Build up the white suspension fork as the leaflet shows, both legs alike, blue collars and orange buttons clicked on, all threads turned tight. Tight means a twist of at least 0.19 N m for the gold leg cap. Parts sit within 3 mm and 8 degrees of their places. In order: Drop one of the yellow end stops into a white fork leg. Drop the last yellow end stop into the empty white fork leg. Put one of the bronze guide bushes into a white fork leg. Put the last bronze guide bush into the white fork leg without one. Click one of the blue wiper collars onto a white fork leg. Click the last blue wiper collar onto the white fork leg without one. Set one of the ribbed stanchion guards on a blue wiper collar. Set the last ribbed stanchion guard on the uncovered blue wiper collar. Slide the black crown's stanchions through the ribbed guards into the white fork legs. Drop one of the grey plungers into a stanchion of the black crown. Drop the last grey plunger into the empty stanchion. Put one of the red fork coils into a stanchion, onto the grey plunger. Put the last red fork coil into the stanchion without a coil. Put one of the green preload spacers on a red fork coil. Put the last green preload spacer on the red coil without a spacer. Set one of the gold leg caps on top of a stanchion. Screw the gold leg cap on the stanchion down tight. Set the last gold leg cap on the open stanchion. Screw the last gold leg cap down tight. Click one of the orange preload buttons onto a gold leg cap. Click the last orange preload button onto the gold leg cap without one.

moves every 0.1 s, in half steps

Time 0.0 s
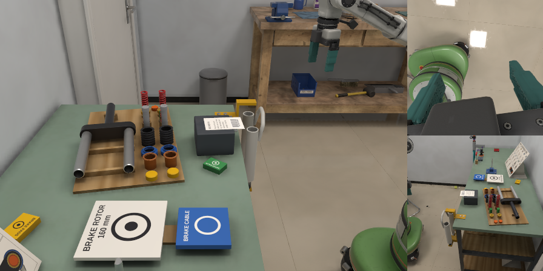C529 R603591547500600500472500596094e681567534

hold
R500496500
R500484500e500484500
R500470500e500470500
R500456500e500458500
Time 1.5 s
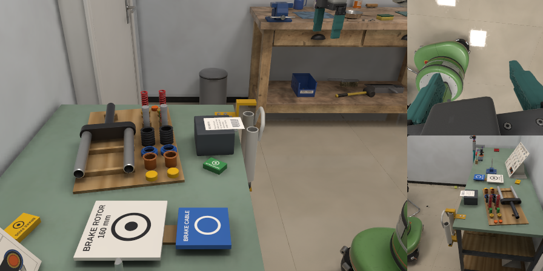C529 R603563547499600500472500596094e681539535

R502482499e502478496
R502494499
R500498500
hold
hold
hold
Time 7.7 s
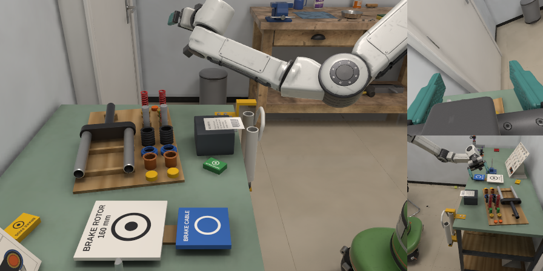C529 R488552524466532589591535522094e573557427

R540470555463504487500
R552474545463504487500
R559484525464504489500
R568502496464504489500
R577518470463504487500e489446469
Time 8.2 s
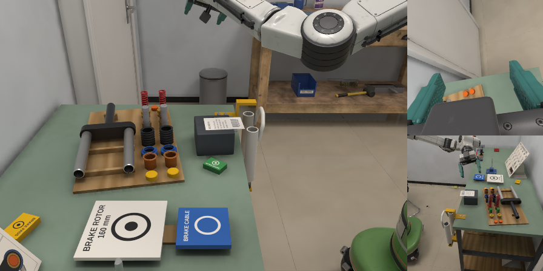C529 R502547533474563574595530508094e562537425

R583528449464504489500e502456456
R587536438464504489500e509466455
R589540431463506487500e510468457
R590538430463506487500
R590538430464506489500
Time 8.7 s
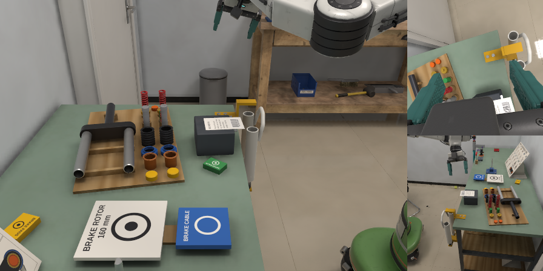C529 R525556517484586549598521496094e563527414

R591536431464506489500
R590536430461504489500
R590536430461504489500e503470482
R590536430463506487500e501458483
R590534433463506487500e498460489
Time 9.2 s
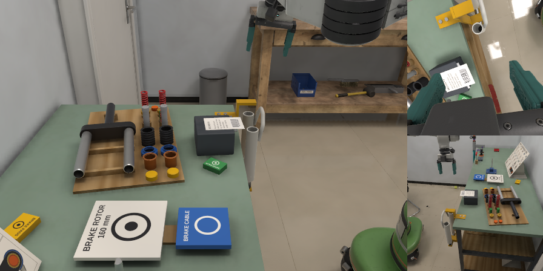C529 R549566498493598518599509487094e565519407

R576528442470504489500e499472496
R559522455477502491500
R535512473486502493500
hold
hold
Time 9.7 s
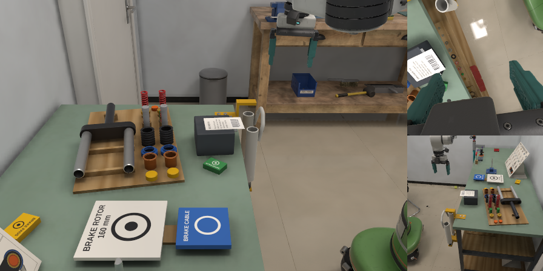C529 R562571488499600500599501484094e565515406

hold
hold
R501498502
hold
hold
R501500502
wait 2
R500498500
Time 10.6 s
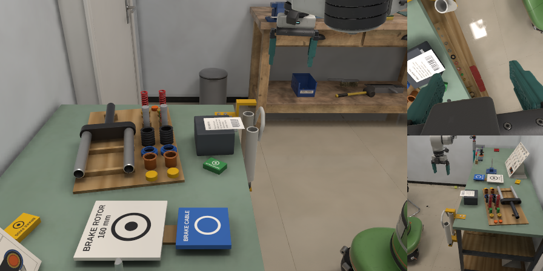C529 R562571489500600500599500484094e565516406

R500488500e498486504
R500472500e498472501
R500458500e500464500
R500452500e500458500
R500456500e500456500
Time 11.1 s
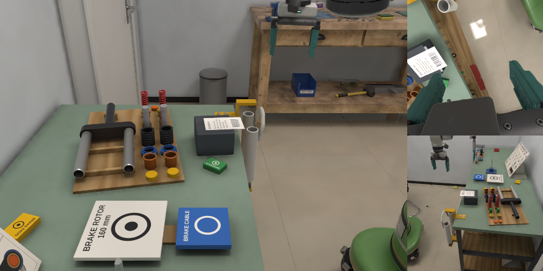C529 R562563489500600501599500484094e565508406

R500466500e500460503
Re501478502
R500496500
hold
hold
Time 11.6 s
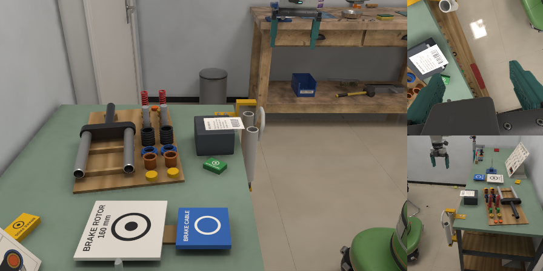C529 R562559489500600500599500484094e565503406

hold
hold
B502500500
B505499501
R500500500 B509497502
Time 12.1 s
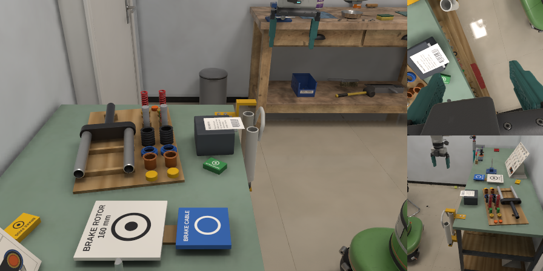C529 R560558488500600500599500484094e564503406

B512496503
B516495504
B520494505
B523494506
B526493506
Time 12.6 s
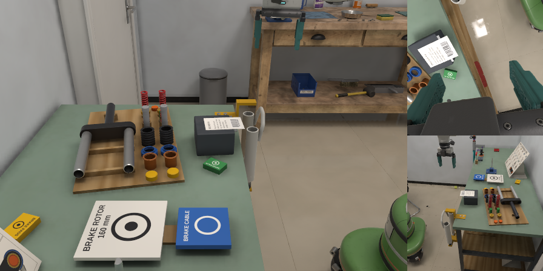C529 R549558485500600500599500486094e555503403

B528492507
B531491508
B534490508
B536490508
B537489509
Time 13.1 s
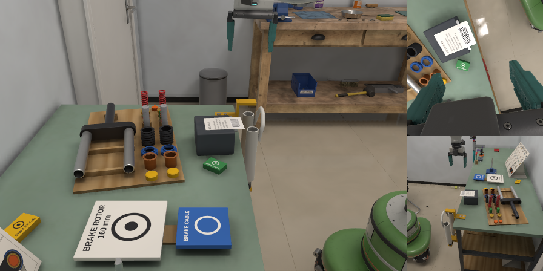C529 R530558480500600500599500489094e539503398

B538489509
B539489509
B539489510
B539489510
B539489509
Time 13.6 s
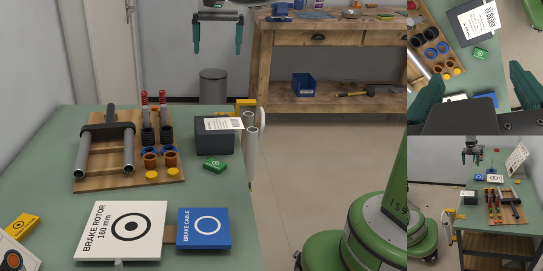C529 R510558473500600500600500492094e520503391

B538489509
B537490509
B535490509
B533490508
B531491507
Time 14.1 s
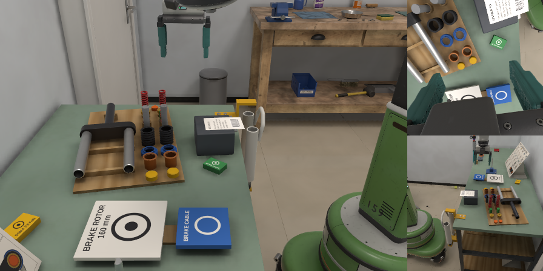C529 R488558465500600500600500496094e503503384

B528492507
B526493506
B523493505
B519494505
B515496504
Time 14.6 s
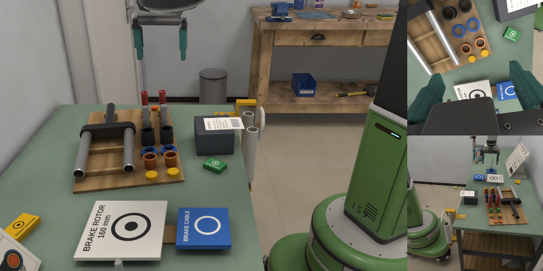C529 R475558460500600500600500498094e491503379

B512497503
B509498502
hold
hold
hold
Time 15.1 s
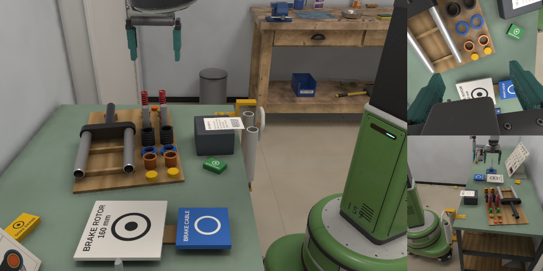C529 R473558459500600500600500499094e488503377

hold
R499530487500494500460
R497564476500488500460
R497590466500484500460
R497598463500480500500
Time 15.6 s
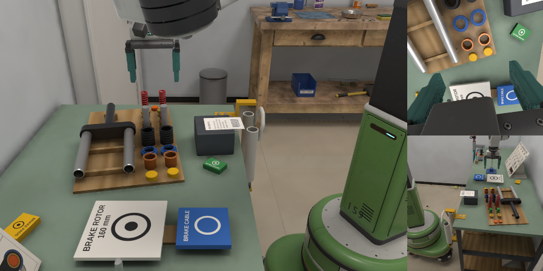C529 R472573453500600500600500508088e493510374

R497604460500480500500e546550476
R496604459500480500460e544546480
R496604459498480501468
R497604460498480501500
R497604460500480500500
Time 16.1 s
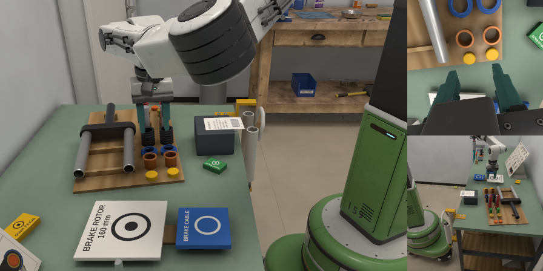C529 R471601442500600500596500527044e505524370

R497602460500480500500
R498588464500482500500
R498568473500486500500e523526502
R500536484
R499512496
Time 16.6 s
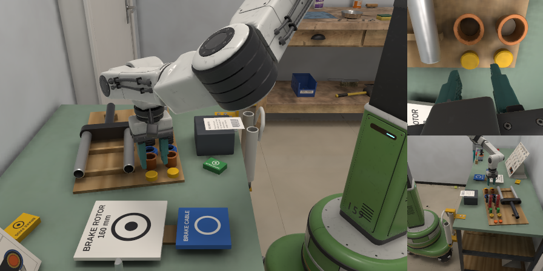C529 R471619435501600500593499538043e513533370

R500500500
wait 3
R500498500
R499498498
hold
hold
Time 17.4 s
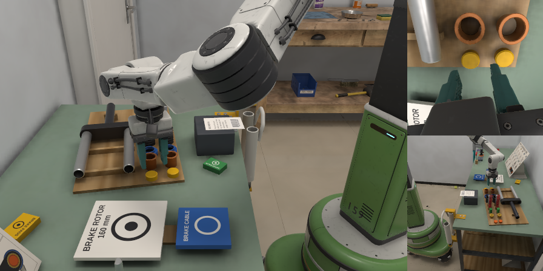C529 R470619435500600500593500538043e513533370

hold
R494520505
R488542508
R488550508
R494542505
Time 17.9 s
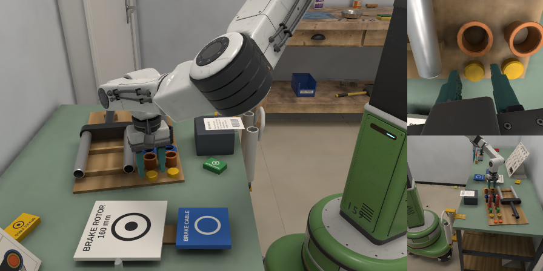C529 R468627437501600500593499538043e512537373

R497524503
R500508500
hold
R500498500498500501485
hold
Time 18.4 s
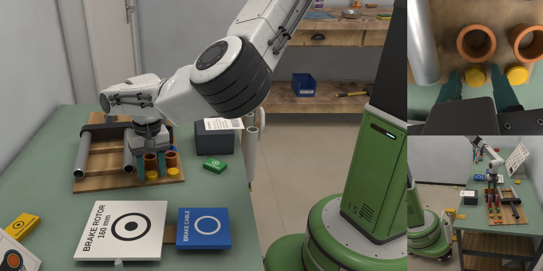C529 R468629437500600500593500538043e512539374

R500500500500500500500
hold
hold
hold
hold
hold
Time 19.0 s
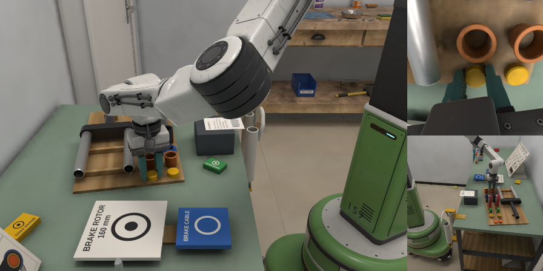C529 R468629437500600500593500538030e512539374

R501466502500500500497
R503432503
R512412514500506500500
R526410527500512500500e481456484
R545426549500520500500
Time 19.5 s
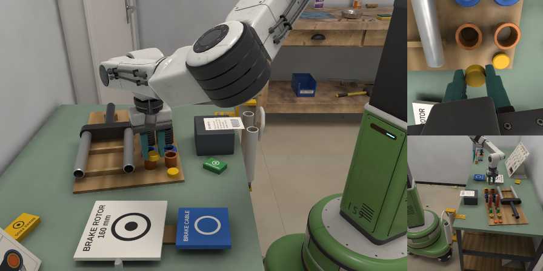C529 R471613440500600500594500534030e510531370

R562450565500526500500
R572474577500530500500
R575490580499532498500
R575498580500534497500
R575498580502534499500
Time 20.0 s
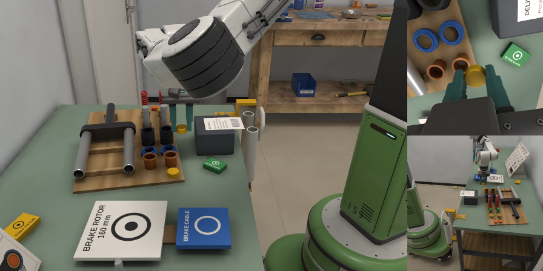C529 R489606459500600500600500507030e501533379

R577498579500532500500
R575500580500532500500
R576500582500534500500
R575500580500534500500
R575498580500532500500
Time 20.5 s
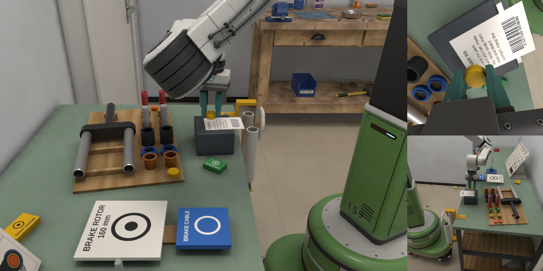C529 R509606481500600500597500476030e490542400

R577500579502532499500
R577500579502532499500e483530615
R575500580500532500500e490530620
R575506580500532500500
R572518577500532500500
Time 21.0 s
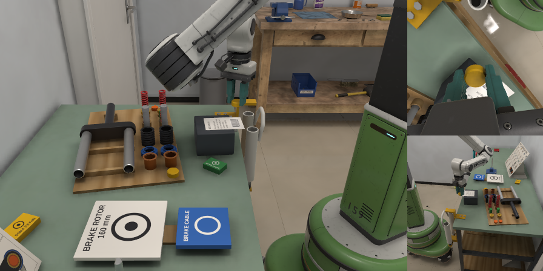C529 R529606502500600500586500448030e487551431

R567538571500530500500
R561558564502526499500
R545580549503520500500
R528592532503514500500
R514588517
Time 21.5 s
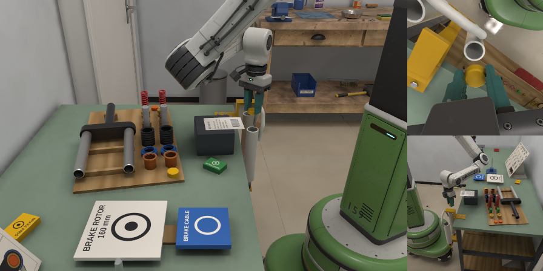C529 R543623517500600500572500431030e495559450

R505574506
R500544500500500500500
hold
hold
hold
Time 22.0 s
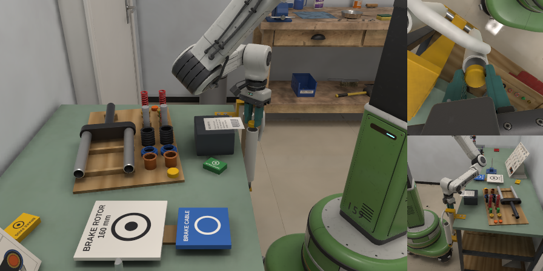C529 R544633518500600500572500431030e498561450

R501512502
R504522502
R503524500
R500520500
R500512500
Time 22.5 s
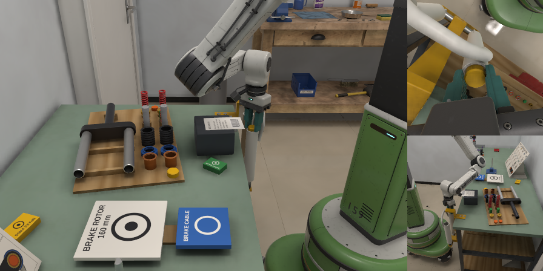C529 R544638518500600500572500430030e499563450

hold
hold
R500502500500500500515
hold
hold
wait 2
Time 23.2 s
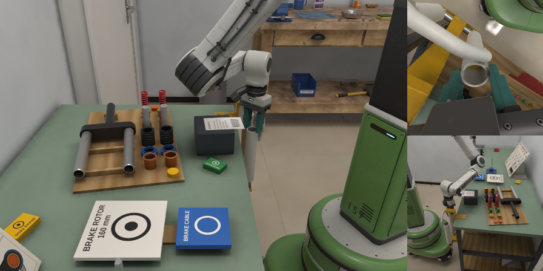C529 R544638518500600500572500430044e500563450

hold
hold
hold
hold
hold
R500468500
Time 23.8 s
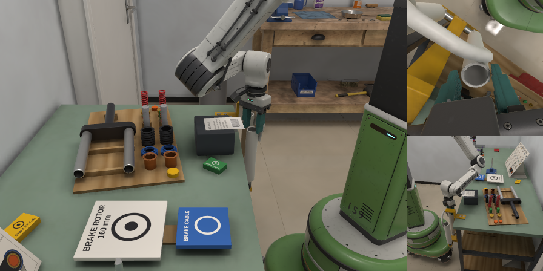C529 R544639518500600500572500431045e500563450

R500434500
R493410492500498500500e470474499
R487404482500496500497
R473410465500492500500
R458424449498486501500
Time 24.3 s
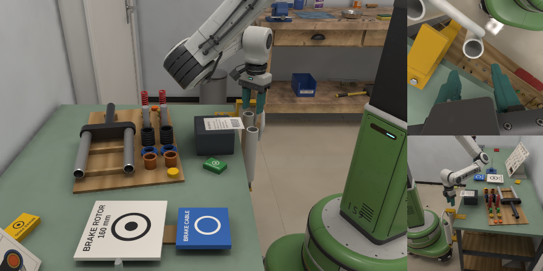C529 R541617514500600501574500433045e492557447

R444444432498482501500
R438464422500480500500
R434482417499480498500
R432492416497478500500
R431498414497478500500
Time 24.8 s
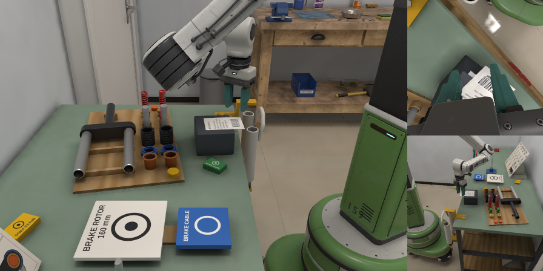C529 R525608494500600500585500447042e486548421

R434500414500478500500
R432500416500478500500
R432500416500478500500
R432500416500480500500
R432500416498480501500
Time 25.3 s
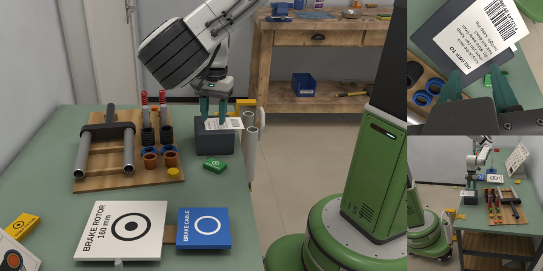C529 R507608471500600501594500465042e490534391

R432498416497478500500
R432500416499478498500
R432500416500478500500
R434506417500478500500e540458442
R439526426500480500500
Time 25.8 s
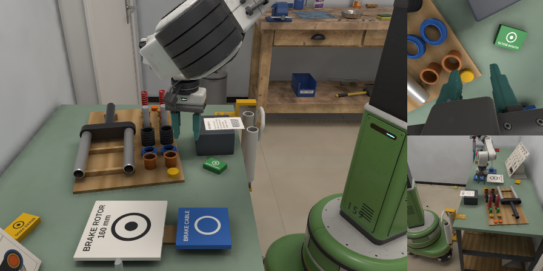C529 R489609449500600500599500485042e501522372

R449550438500484500500
R470564462
R488562484500496503500
R497538497
R500512500500500500500
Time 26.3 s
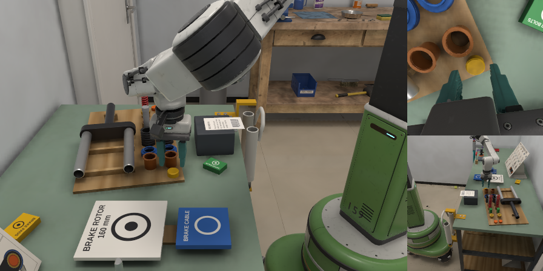C529 R482622440500600500600500493042e506526370

hold
hold
R501510502500492500500
R501522502500486500500
R501530502500488500500
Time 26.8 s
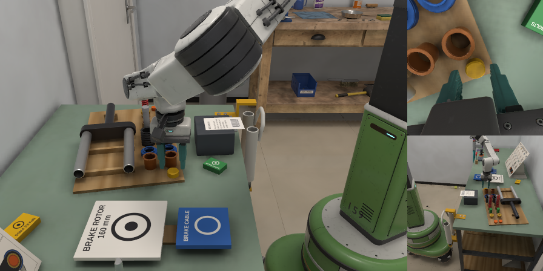C529 R482625440500600500600500498042e507528371

R498530501500494500500
R501520502
hold
hold
R500500500498500501497
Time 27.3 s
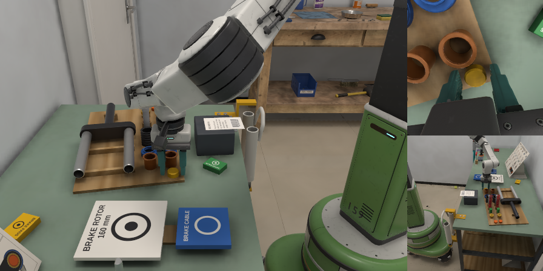C529 R482629440500600500600500501042e508531372

R500500500498500501496
R500500500500500500500
R500498500
hold
R500500500500500500497
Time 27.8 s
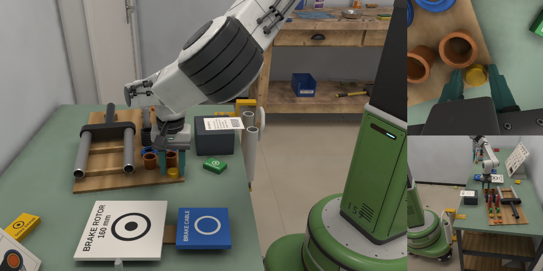C529 R482629440500600500600500501038e508531372

R500500500
R501500502500500500497
hold
R500498500500500500497
hold
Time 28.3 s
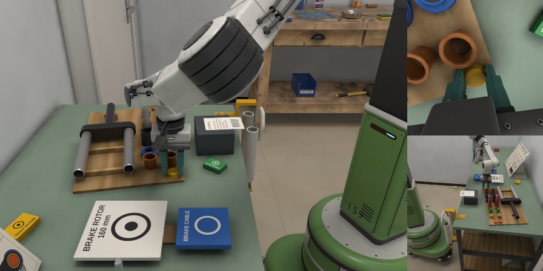C529 R482629440500600500600500501030e508531372

R500500500
hold
hold
hold
R500498500500500500497
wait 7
R500468500
R503434503
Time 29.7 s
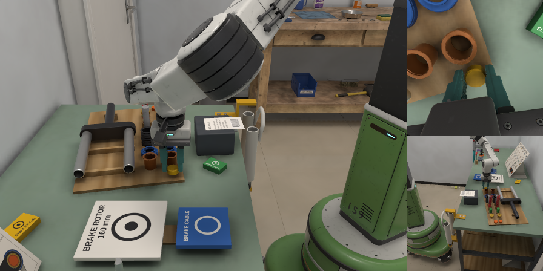C529 R482624440500600500600500501030e508530371

R507410515500506500500e483452486
R518406530500512500500e472452495
R530422553500522500500e459470517
R543448574500530500500e448492540
R549476587499536498500
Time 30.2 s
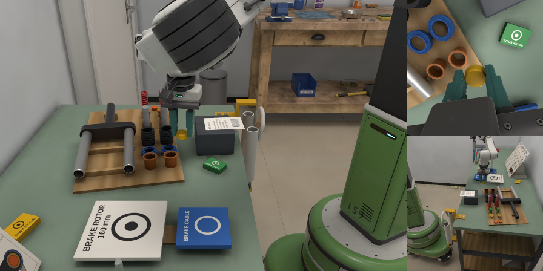C529 R489605453499600500598501482030e499521373

R552492590500538500500
R553498592500538500500
R553498592500536500500
R552500593502538499500
R552500590502538499500
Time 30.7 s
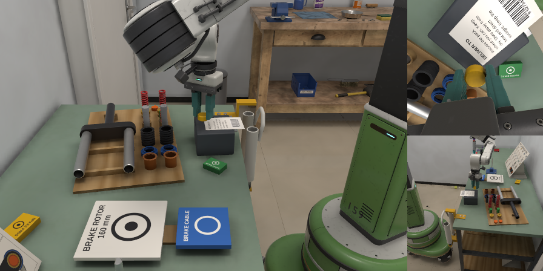C529 R503605478500600500586500449030e484529396

R552500590500538500500
R553500592500538500500
R553500592500536500500
R552500590500536500500e481516622
R552500590500538500500
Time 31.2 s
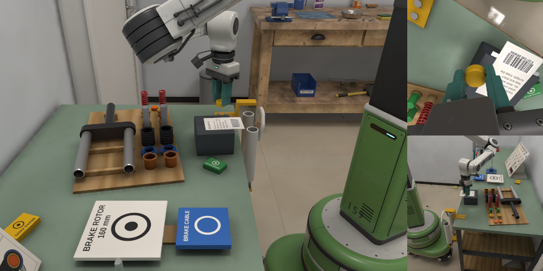C529 R517605502500600500564500423030e476536428

R552498590503538500500
R553498592503538500500
R552500590500536500500
R552500590500536500500
R552500590502538499500
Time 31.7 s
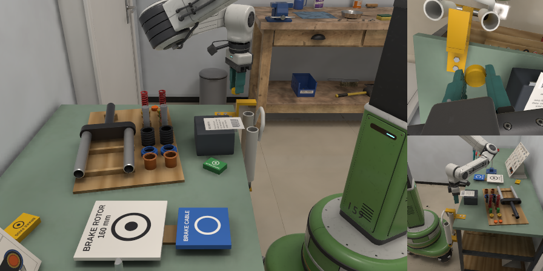C529 R530605527500600500534500406030e479538459

R552502590502538499500e532490607
R550510589501536502500e538488602
R547534581503534500500e546500587
R539562569502528499500
R524586546502518499500
